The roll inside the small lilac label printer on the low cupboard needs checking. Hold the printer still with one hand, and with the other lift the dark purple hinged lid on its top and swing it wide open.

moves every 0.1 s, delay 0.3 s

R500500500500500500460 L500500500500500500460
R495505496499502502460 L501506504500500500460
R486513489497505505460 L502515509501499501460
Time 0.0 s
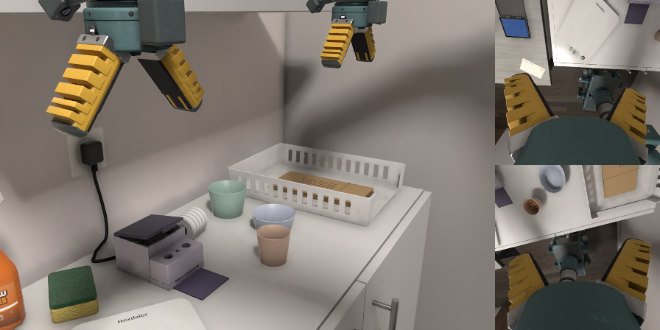C519 R546522458500600500563500578087e616442422 L474523353500600500563500577087e538440308

R476522482495507509460 L503525516
R469528477494509512460 L503532522501499501500
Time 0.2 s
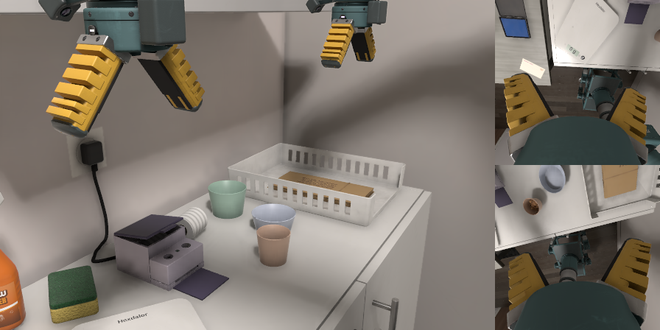C519 R546522458500600500563500577087e616442422 L474523353500600500563500578087e538440308

R466531473493511514460 L504535527501499502466
R466532473492511514460 L503533528501498502500
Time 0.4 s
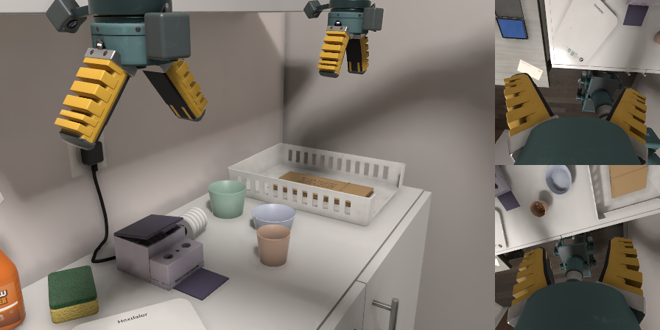C519 R542525455495600497567505574057e614443422 L475527355499600501562500578085e537441309

R466533473492511515460 L503532529502498502500
R466534474493511515480 L501531531502498502500
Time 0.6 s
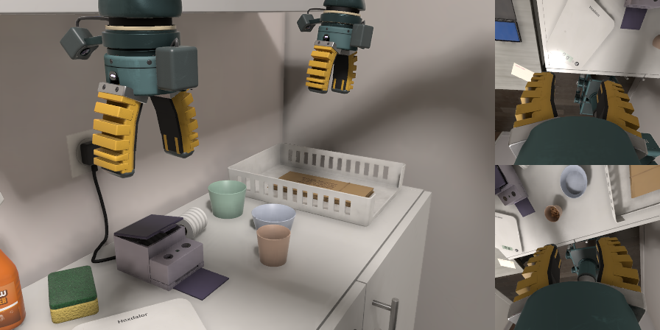C519 R535532450485599493571515569048e612445423 L476534361499600501562500578049e534443312

R467533474493511514500 L500529532501499502500
R467534474492511514500 L500528534501499502500
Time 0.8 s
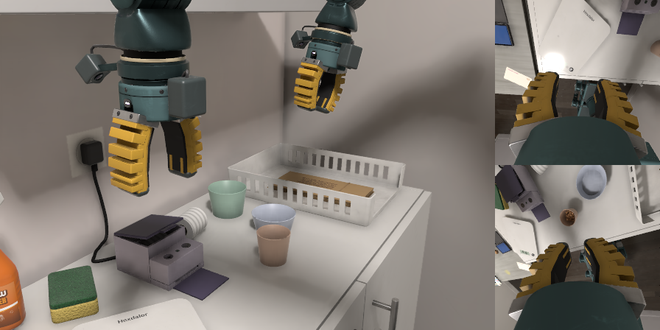C519 R527539444474596489574527562007e609447424 L476541367497600502561500579046e532446317

R467535475492511515500 L499527535502499502500
R468535476493511515500 L499525536502499502500
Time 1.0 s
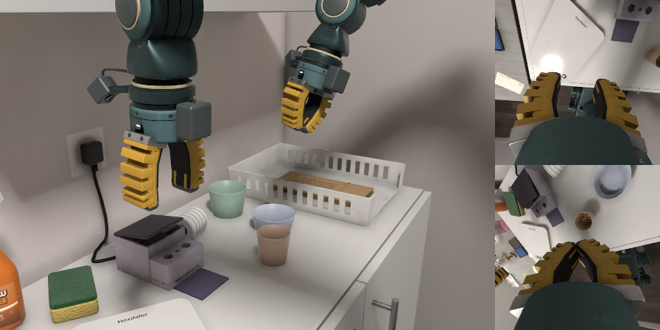C519 R520546438464592487575537554000e605451426 L477548374496600503560500580045e529450323

R469536474493512514500 L498523537502498502500
R469537475493512514500 L497521538501498502500
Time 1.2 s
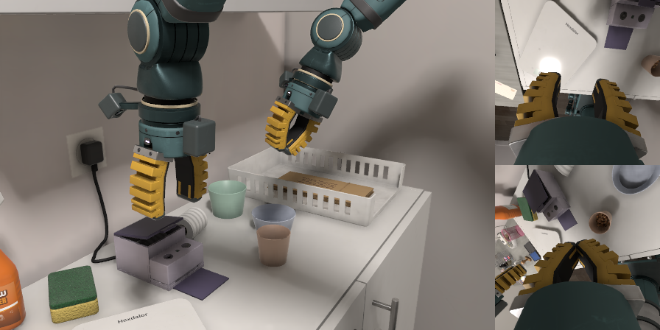C519 R513554432453587485575548545000e601456428 L477554381495600504559500581045e527454329

R469537476493511515500 L496520539501498502500
R469538476492511515500 L496518541502499502500
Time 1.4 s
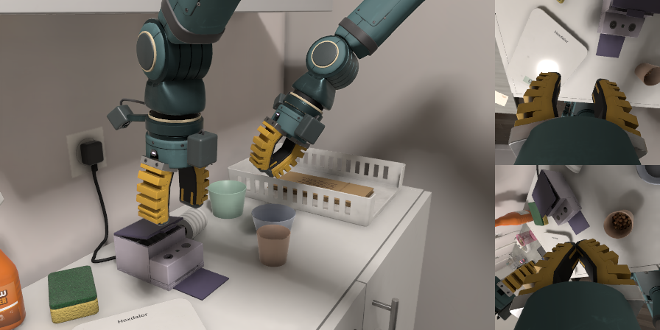C519 R506561427443581485573558536000e597463431 L476560389493600505558500581045e525459335

R472535479493510514500 L495515537502499502500
R475533480494509513500 L495513534501499502500
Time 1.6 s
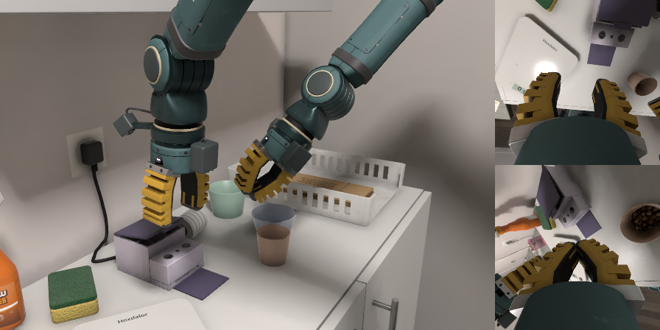C519 R499569422434574486570567526000e593472433 L475564397492600505557500582045e524465341

R481525485495508510500 L496509527501499502500
R486519490496506507500 L497506520501499501500
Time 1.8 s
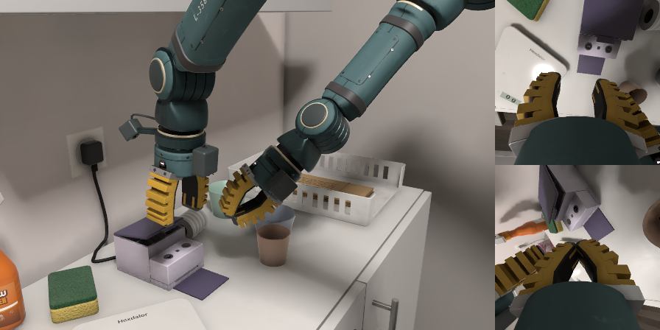C519 R493577417426566487564575517000e590484438 L474568406491599506556500583045e524471348

R492511494498503505500 L498503511
R497505497
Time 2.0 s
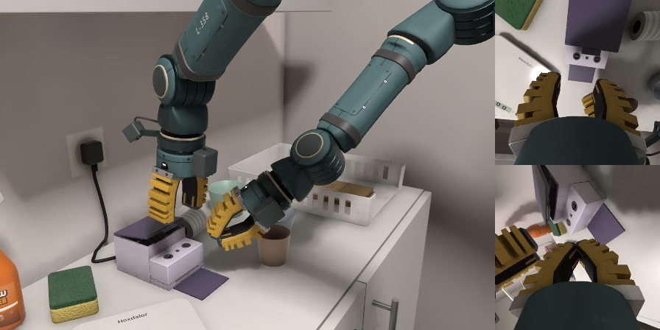C519 R489582413421561489560579512000e588497440 L473570412490599507556500583045e524477353

L500500501
hold
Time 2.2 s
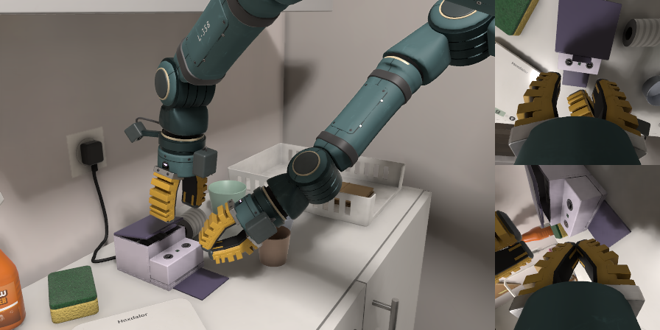C519 R485587411417556491555583506000e587506440 L473572417489599507555500583045e525480356

hold
R496503499 L499505500
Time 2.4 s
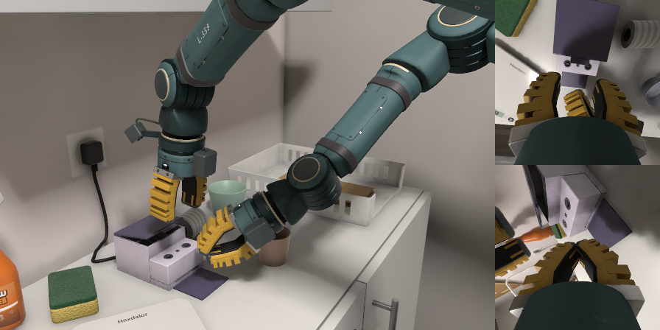C519 R485588411417555491554584505000e587509440 L473572417489599507555500583045e525481357

R490508498 L498512501
R487513497 L497519502
R488517497 L497523503
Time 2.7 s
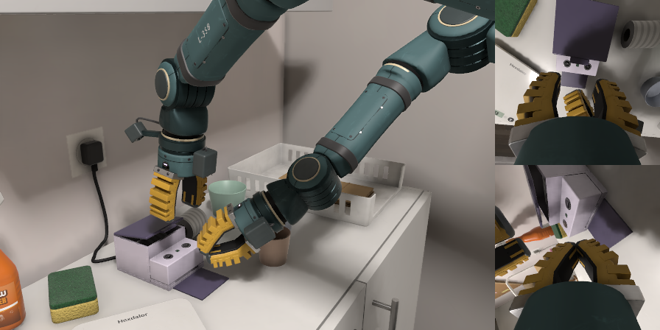C519 R485588411417554491554584505000e587509440 L473572417489599507555500583045e525481357

R491518499 L497522503
R495516500 L497519502
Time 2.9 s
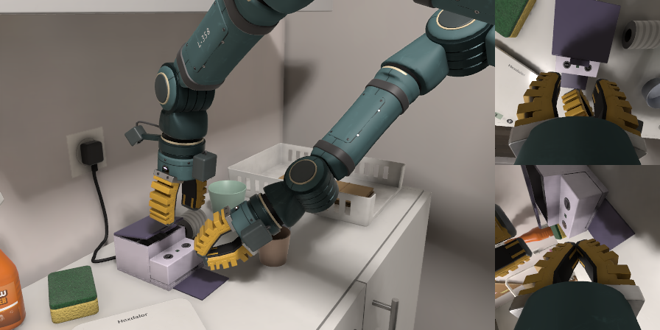C519 R483589410417554491554584505000e585511439 L472574418489599507555500583045e524483357

R498513500 L497514502
R499510500 L496508502
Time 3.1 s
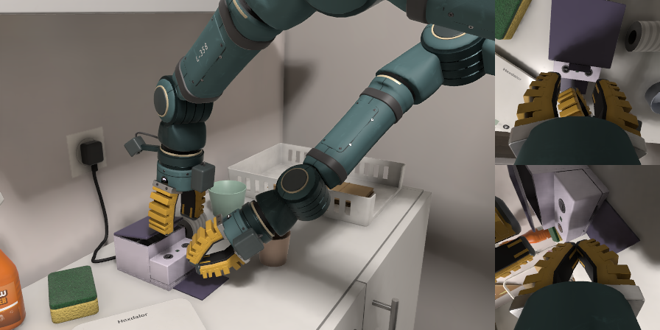C519 R481592410417555491554584505000e583514437 L472578418489599507555500583045e524487359

R500506500 L497503502
R501506500
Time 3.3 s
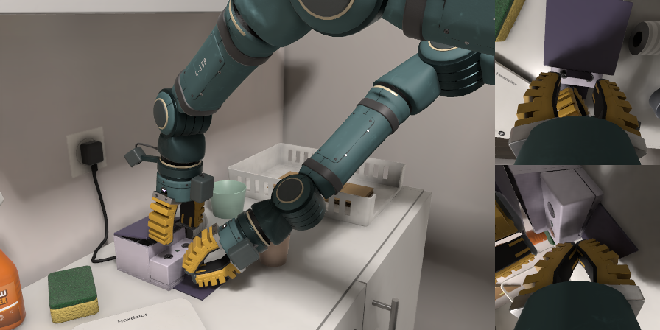C519 R479597410417555491554584505000e583518436 L471583419489599507555500583045e523491360

hold
L500501501500500500482
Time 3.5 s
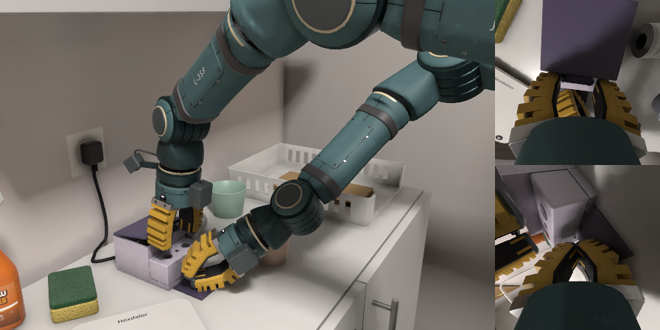C519 R479598409416554491554584505000e582520436 L470585419489599507555500583045e523494360

hold
L499500500
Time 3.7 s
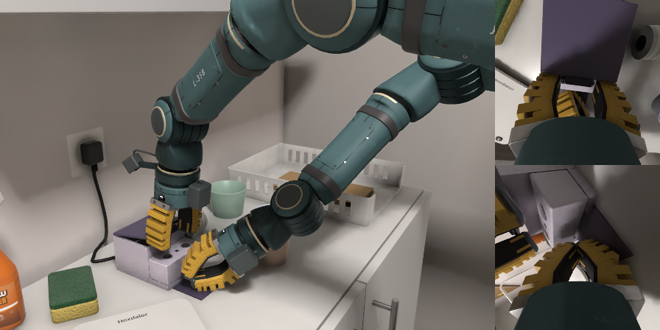C519 R479598409416554491554584505000e583520436 L470585419489599507555500583045e523494360

L499500500
hold
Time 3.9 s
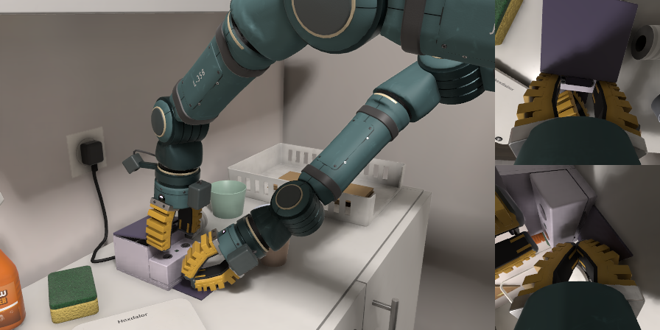C519 R479598409416554491554584505000e583521436 L470585419489599508555500583045e523494360

hold
L499499501500500501500
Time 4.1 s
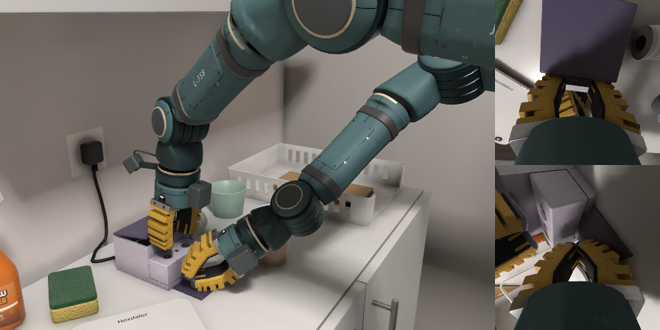C519 R479598409416554492554584505000e583521436 L470585419489599507555500583029e523494360

L498493502502500503500
L496486503504500505509
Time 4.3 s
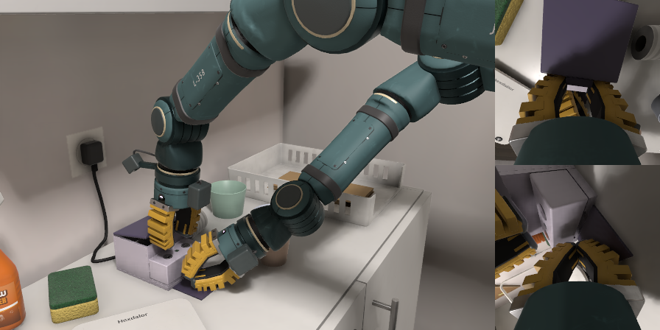C519 R479598409416554492554584505000e583521436 L470585419489599508555500583029e523494360

L493480505505500507500
L489478508506500509500
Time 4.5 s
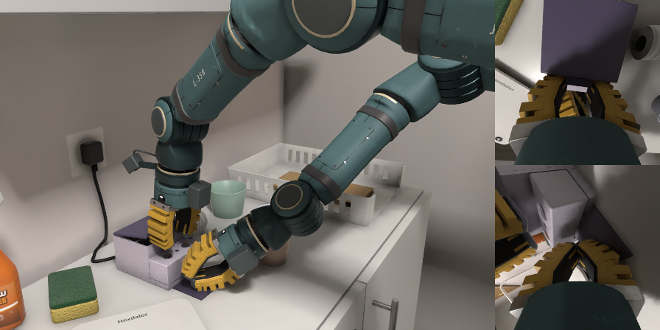C519 R479598409416554492554584505000e583521436 L470585419488599507555500583029e523494360

L484478511507500510500
L479481514507500511500
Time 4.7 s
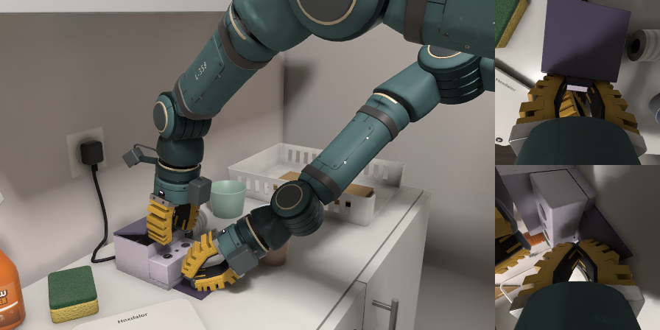C519 R479598410416554492554584505000e583520436 L469582420484598510555500583029e523491360

L476487515507500511500
L476492515507500511500
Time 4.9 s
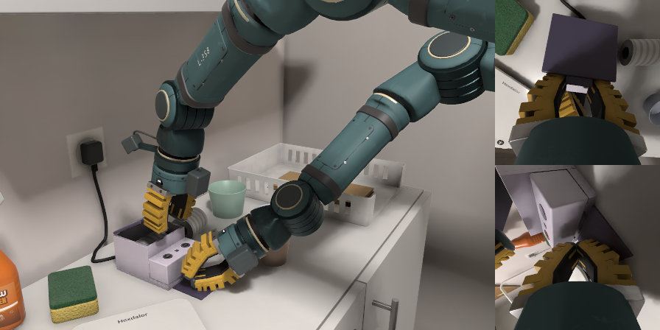C519 R479598410416554492554584505000e583521436 L468579421480597513555500583030e524486359

L479496514506500510500
L482498512506500508500
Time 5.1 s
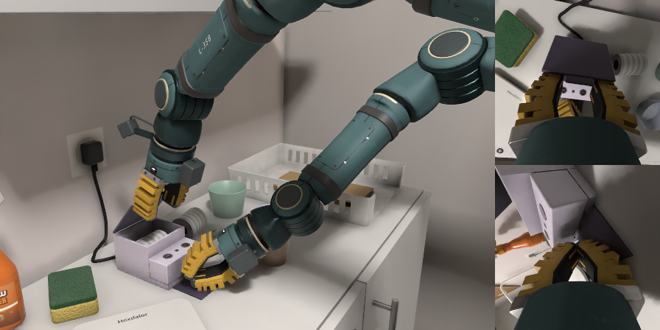C519 R479598410416554492554584505000e583521436 L464574423472594519555500583039e525485360

L485501510505500507500
L488501507504500506500
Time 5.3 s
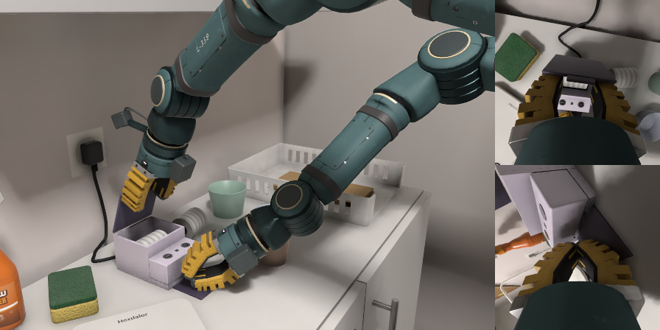C519 R479598410416554492554584505000e583521436 L459571427465591523555500583040e526487361

L493501506502500504500
L495501503501500502500
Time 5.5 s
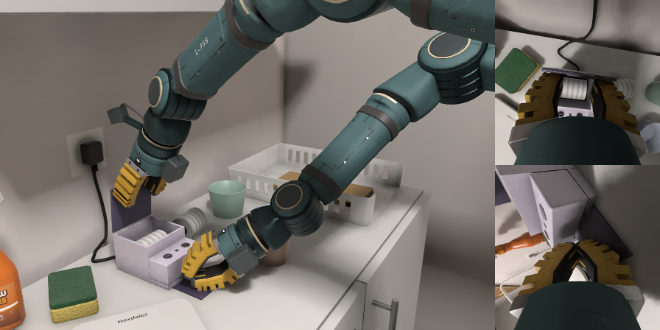C519 R479598410416554492554584505000e583520436 L454570430458586528555500583040e526489362

hold
hold
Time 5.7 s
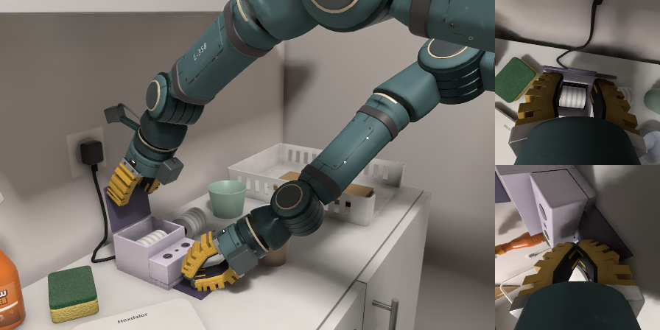C519 R479598410416554492554584505000e583520436 L451571432454583531555500583040e526491363

hold
hold
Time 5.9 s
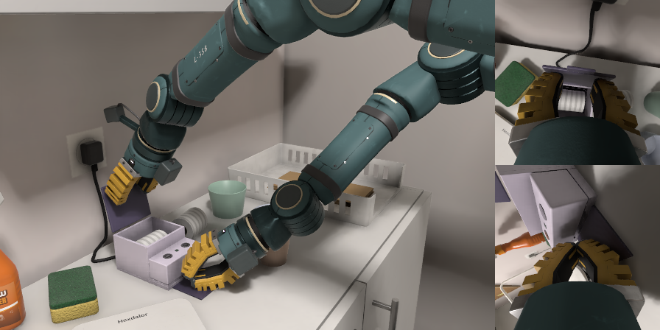C519 R479598410416554492554584505000e583520436 L450570432452582531555500583040e526492363

hold
L499501501
hold
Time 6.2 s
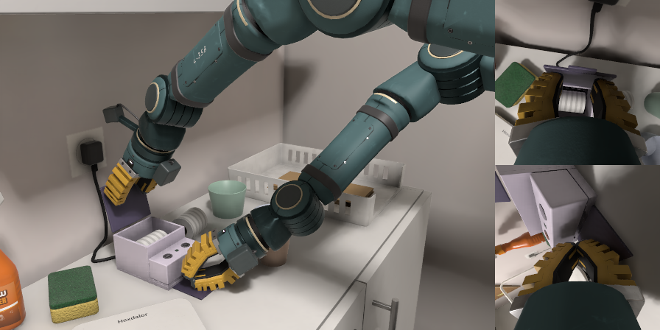C519 R479598410416554492554584505000e583520436 L450571432452582531555500583040e526492363

hold
R501505499 L500501499
R501500499 L503498495
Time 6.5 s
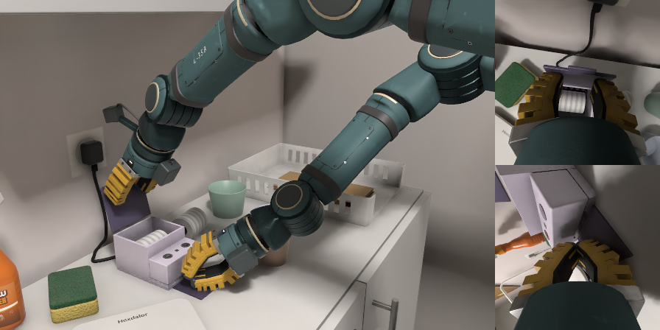C519 R479598410416554492554584505000e583521436 L450571432452582531555500583040e526492363

R502493500 L506494490500500500540
R507479502 L509489483500500500540
R514466505500500500540 L511485477500500500540
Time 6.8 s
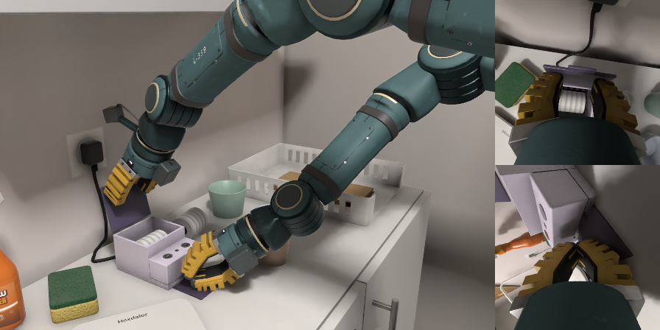C519 R479598410416554492554584505000e583520436 L450571432452582531555500583040e526492363

R521462508500500500540 L511481474500500500540
R525465509500500500540 L509481473500500500540
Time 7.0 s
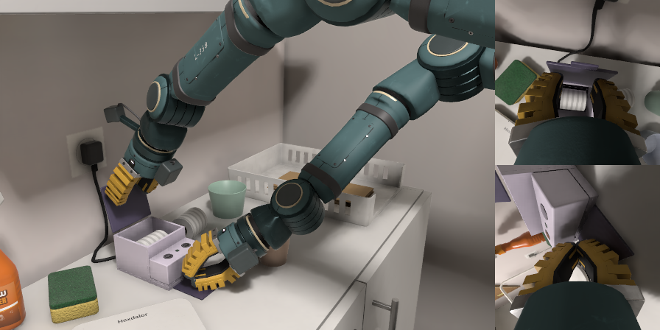C519 R479598410417554491554584505000e583519436 L451570431452582531555500583040e527488363

R526468510500500500540 L506482474500500500535
R525474510500500500540 L504483478
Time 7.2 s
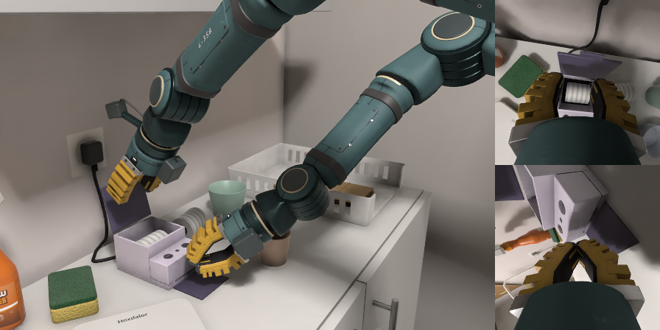C519 R482590411417554491554584505000e585511439 L454566425452582532555500583040e528480360

R522480509500500500540 L502486481
R518485507500500500540 L502489485
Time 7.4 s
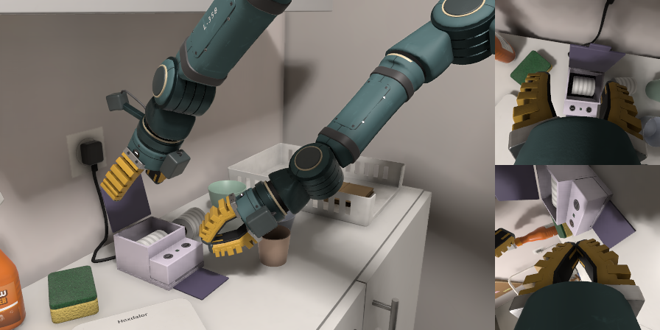C519 R486584412417554492554584505000e589503442 L455563421452582532555500583064e529473357

R512490505500500500535 L501493490
R507494503 L500495494
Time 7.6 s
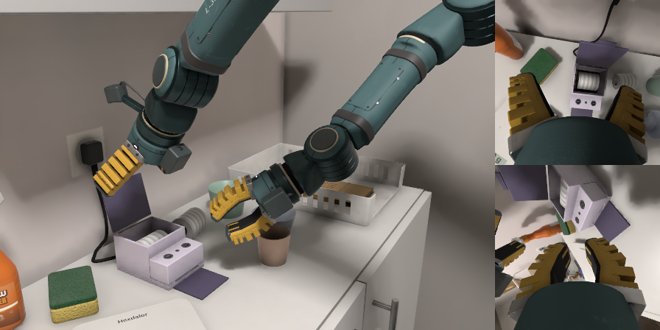C519 R493576415416554492554584505036e594497445 L457558415452582532555500583087e530467354

hold
R500500501
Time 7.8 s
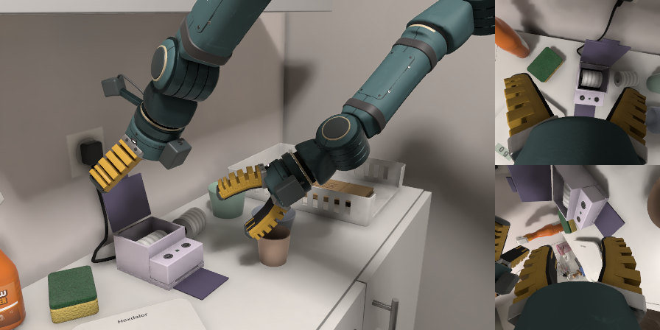C519 R497573416416554492554584505068e598493447 L457556411452582532555500583087e531464351

hold
hold
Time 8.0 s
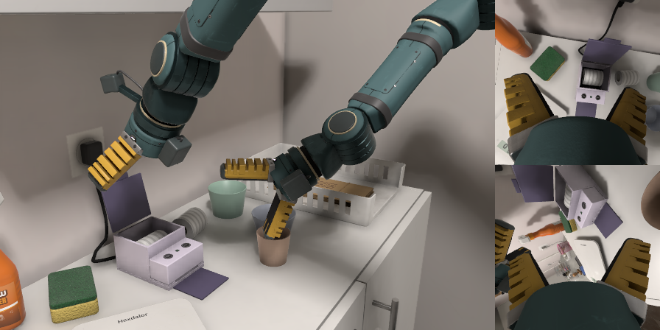C519 R498572417416554492554584505087e599492448 L457555410452582532555500583087e531463350

R500500500
hold
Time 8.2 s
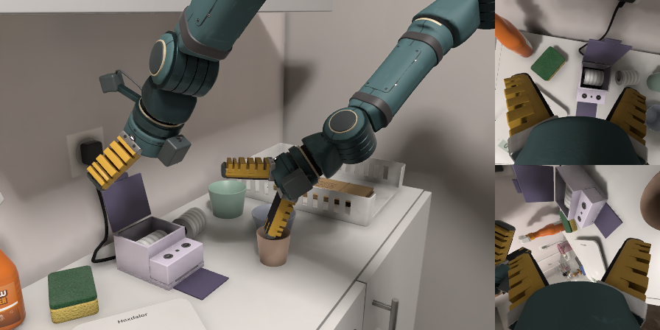C519 R499571417416554492554584505087e600492448 L457555410452582532555500583087e531463350

hold
hold
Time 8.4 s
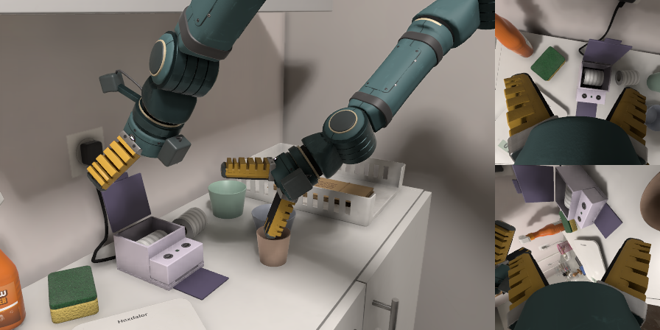C519 R499571417416554492554584505087e600492448 L457555410452582532555500583087e531463350

hold
hold
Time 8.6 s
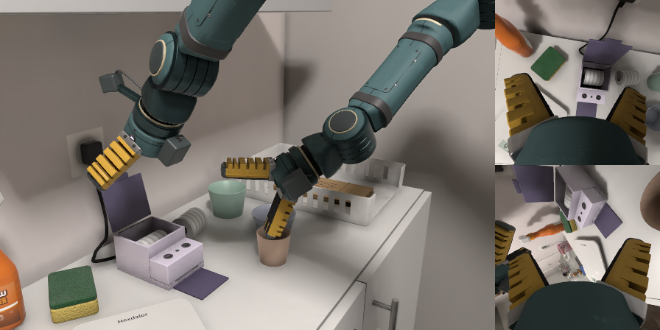C519 R499571417416554492554584505087e600492448 L457555410452582532555500583087e531463350

hold
hold
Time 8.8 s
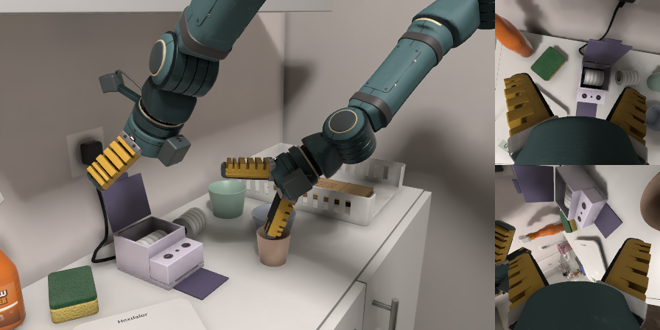C519 R499571417416554492554584505087e600492448 L457555410452582532555500583087e531463350

done
